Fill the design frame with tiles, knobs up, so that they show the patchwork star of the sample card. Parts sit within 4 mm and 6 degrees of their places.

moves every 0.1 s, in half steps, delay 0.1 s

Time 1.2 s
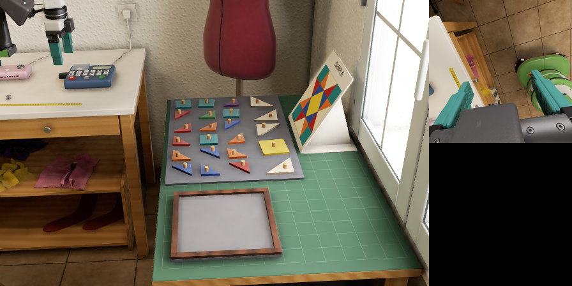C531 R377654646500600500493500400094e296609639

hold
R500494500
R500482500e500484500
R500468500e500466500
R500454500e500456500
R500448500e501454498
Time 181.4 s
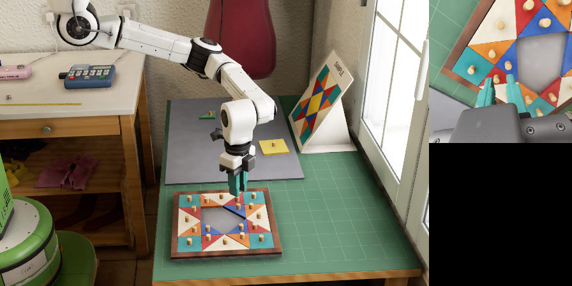C531 R511714549500600500437500422020e488646626

R496498604e474494596
R496498612502496501500e467496598
R496500612502496501500e461496595
R496500612e456494592
R496500610500496500500e451492589
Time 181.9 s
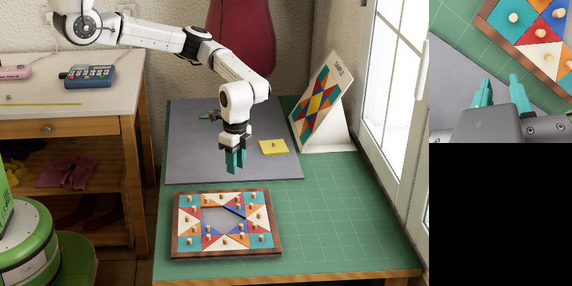C531 R510714577500600500440500420029e480646650

R496500610
R498500611502496501500
R496498612
R496500612500496500500e439486569
R496500612500496500500e437482565
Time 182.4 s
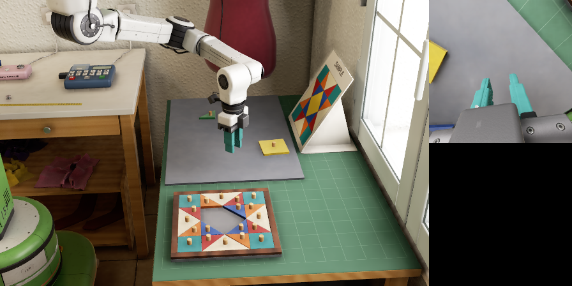C531 R509714606500600500442500418029e466644672

R498500611e438484558
R496498610500496500500e438486552
R495500611e439484548
R496500612502496501500
R498502611
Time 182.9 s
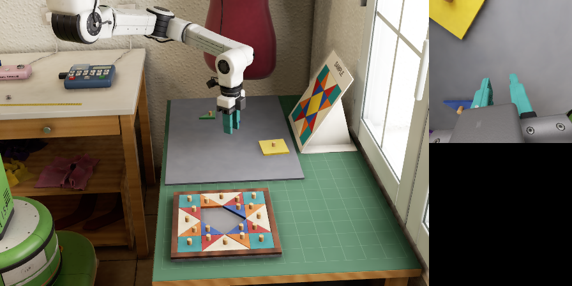C531 R508714636500600500445500417029e449640688

R497504608500496500500
R497506602
R497506587500496500500e463490519
R499506570
R498506548501498498500
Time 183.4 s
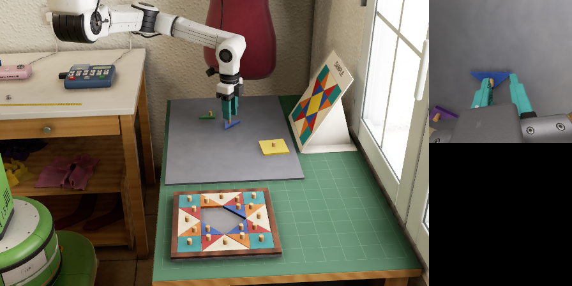C531 R508716662500600500448499415029e435638695

R498506530
R500502513
hold
R500500500
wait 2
R500516497
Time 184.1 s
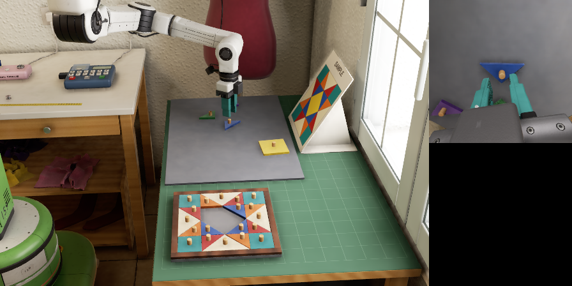C531 R507717667500600500448500415029e433638696

R498532496
R498538496
R498530499502498501470
R500518500
R500508500500500500500
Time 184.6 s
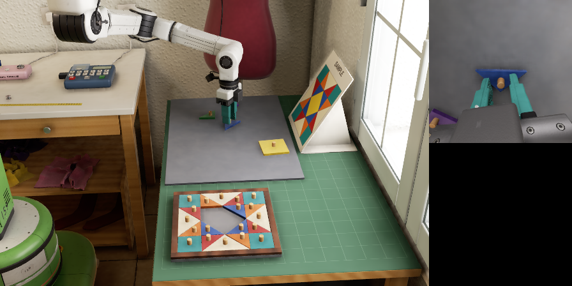C531 R507724667500600501449500414029e433642695

hold
hold
hold
hold
hold
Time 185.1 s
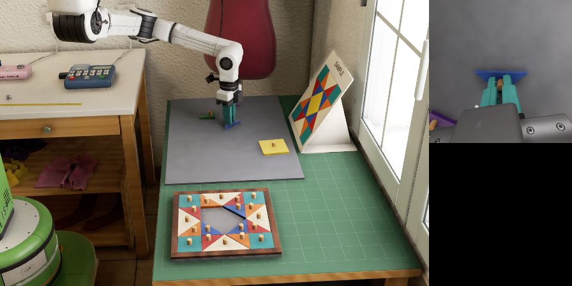C531 R507725667500600500448500414010e433643694

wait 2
R500484500
R500468497
R499456489
R495456475e505474507
R493464449e512480502
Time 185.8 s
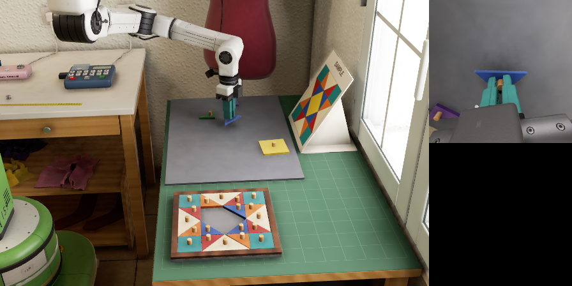C531 R507718665500600500448500414010e433640695

R491476427e521492494
R488488406e529502488
R484496395e537510481
R484500389e545514475
R485500388e550518469
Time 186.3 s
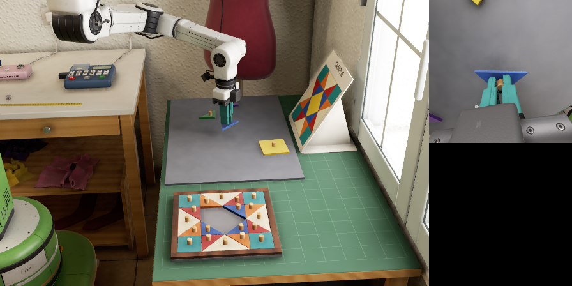C531 R504714643500600501448501414010e439638693

R485498385e554518464
R484498386e558518460
R484500386e560518454
R485500388e562520445
R485498388e562520440
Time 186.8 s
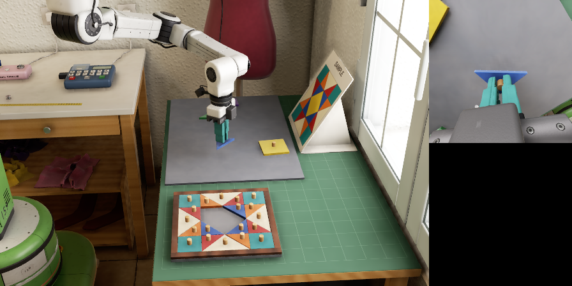C531 R500714613500600501448500414010e454643683

R485500388e561522434
R485500388e561520428
R484500386e559520421
R484498386e556518416
R484500389498500499500e549516411
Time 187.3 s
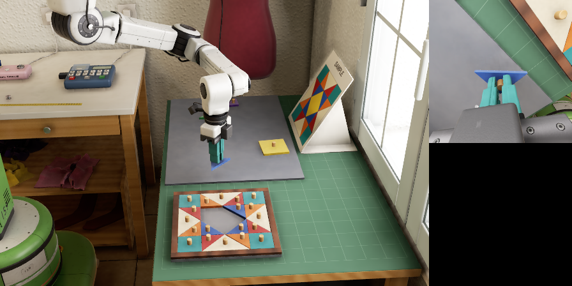C531 R496714584500600501448500414010e471648664

R485500388e546514405
R485502388e542514402
R484504392e534514401
R485506398e526510404
R489508412e519508416
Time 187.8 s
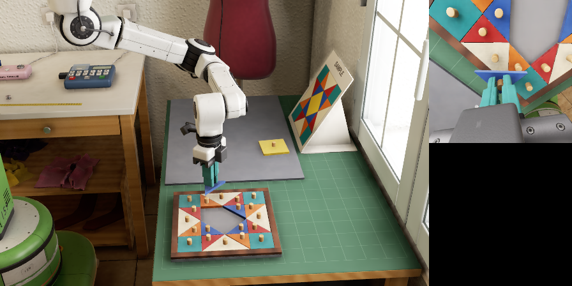C531 R492714555500600500449500414010e482652639

R490510428e511506431
R495508451
R496506471
R498504487
hold
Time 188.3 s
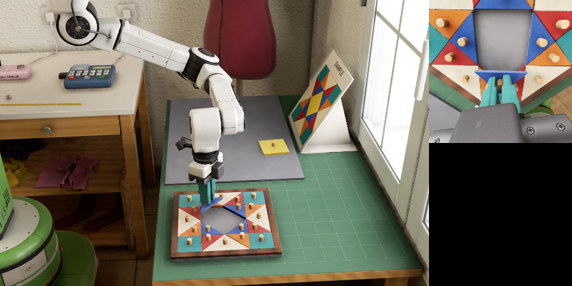C531 R490717540500600500449500414010e485653623

hold
hold
R500512500500498500500
R499526502
R499528502502498501500
R500522500
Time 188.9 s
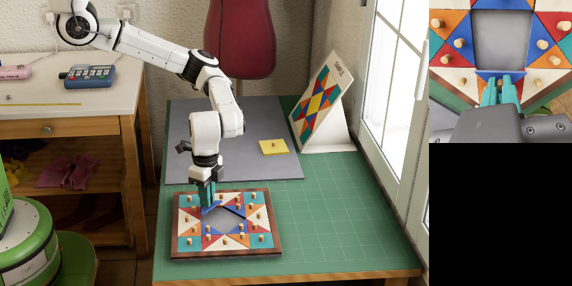C531 R490719540500600500449500414010e485655623

R498516499
R496512502
hold
R499502502500500500510
hold
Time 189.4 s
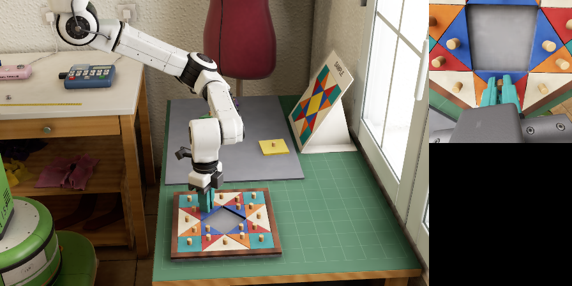C531 R489723540500600500450500414010e483657622

hold
hold
hold
hold
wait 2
R500484500
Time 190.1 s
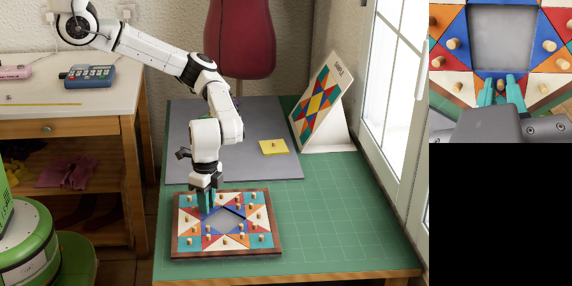C531 R489724540500600500450500414020e483657622

R502468501498500499500
R505458510
R513456522500500500510e510474522
R526470540e506476536
R536484559e497484553
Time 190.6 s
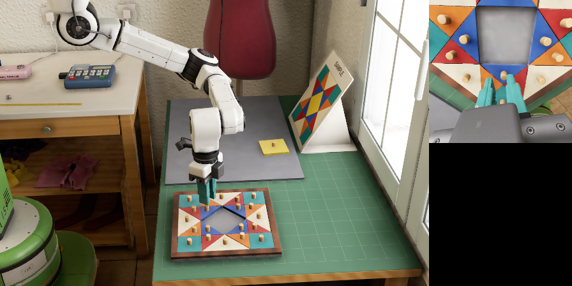C531 R491716543500600500450500414020e485654625

R547496577e489490569
R554498588500502500500e483488575
R557500593e481486575
R557500593
R559500595
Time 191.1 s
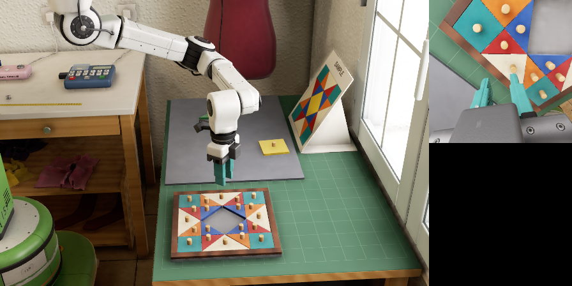C531 R503714563500600500449500414030e482650642

R557498593
R557500593
R557500593500502500500e481482547
R559500595e482480543
R560498593e483484535
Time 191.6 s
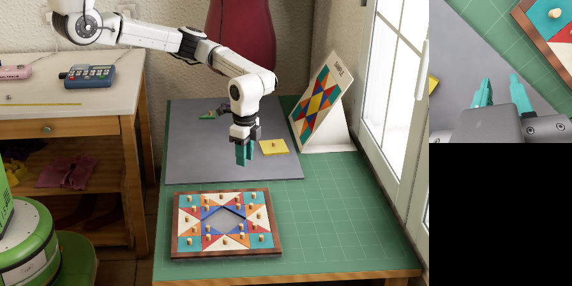C531 R519714587500600500448500414030e476647658

R559500592e485488530
R556502592e486490525
R554504591e489492519
R554504585e494490513
R546506573501502498500
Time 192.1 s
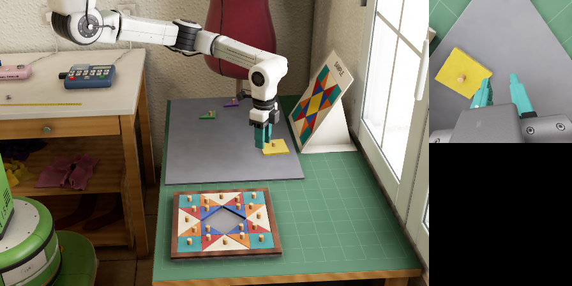C531 R534715612500600500448499415030e472644665

R536506559
R525506542
R516506524
R507504511
hold
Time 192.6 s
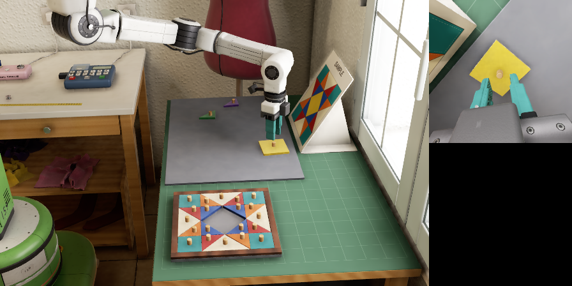C531 R542716626500600500447500415030e472643666

hold
hold
R500516497
R500532494
R500538494
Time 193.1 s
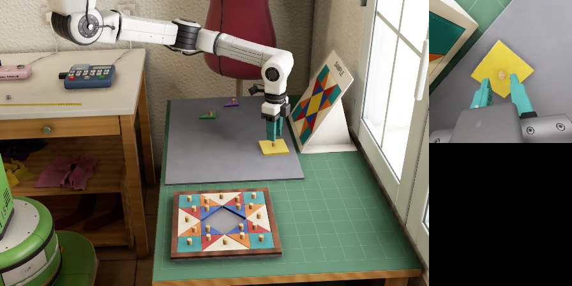C531 R543719626500600500447500415030e472644666

R500530497500500500470
R498518499
R500508500
hold
hold
